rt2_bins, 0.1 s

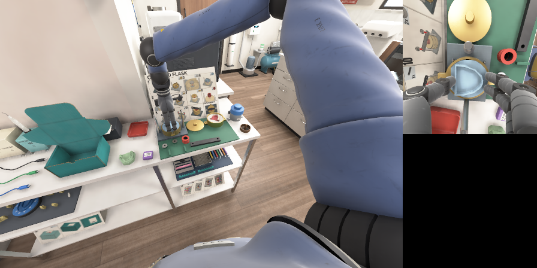R 728 -19 76, 0 0 -100, -100 -4 0, 61, tips 0 -42 176, 15 42 178, -15 42 178. Camera 136 -26 559, 68 -20 -71, -28 -96 0

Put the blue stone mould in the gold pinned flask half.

0 128 128 128 128 129 128 177 128 128 128 128 128 128 128 128 128
